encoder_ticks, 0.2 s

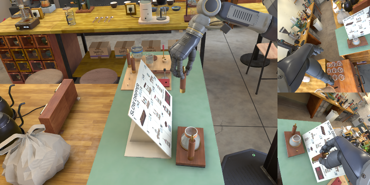R joints -66 72 70 93 -48 -80 -39, 538 -3 1154, 0 -1 -100, 94 35 0, 13, tips 15 31 124, 23 58 125, 6 60 125, -10 43 56, -22 42 50. L joints 92 94 -42 110 98 -98 22, 362 369 1349, 0 0 -100, -100 0 0, 96, tips 15 12 123, 21 -106 124, 4 -106 125, -13 -107 122, -28 -104 102. Torso joints 737. Base. Camera 827 661 1613, -14 -79 -60, -97 24 -8
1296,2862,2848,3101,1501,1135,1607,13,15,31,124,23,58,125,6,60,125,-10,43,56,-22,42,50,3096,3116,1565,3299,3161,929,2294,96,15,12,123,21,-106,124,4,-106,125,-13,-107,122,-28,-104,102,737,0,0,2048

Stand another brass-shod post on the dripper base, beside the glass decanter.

1256,2846,2845,3038,1489,1187,1688,0,18,50,118,22,48,122,6,52,121,-10,43,56,-22,42,50,3096,3116,1566,3299,3161,929,2294,96,15,12,123,21,-106,124,4,-106,125,-13,-107,122,-28,-104,102,737,0,0,2048
